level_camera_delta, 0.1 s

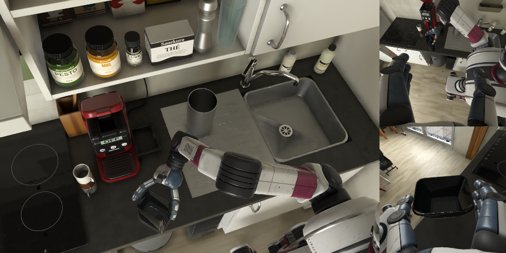R -45 1149 349, -39 60 -70, -87 0 49, 125, tips 0 -72 145, 23 70 147, 0 70 147, -23 71 147. L 332 714 -10, -39 64 66, 89 7 45, 126, tips 0 76 145, 23 -74 147, 0 -74 147, -23 -74 147. Camera 1322, 5 87 50, 100 -6 0

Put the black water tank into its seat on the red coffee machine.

R500515500500500500499t500501500i500501500m500499500r500500500 L500500500
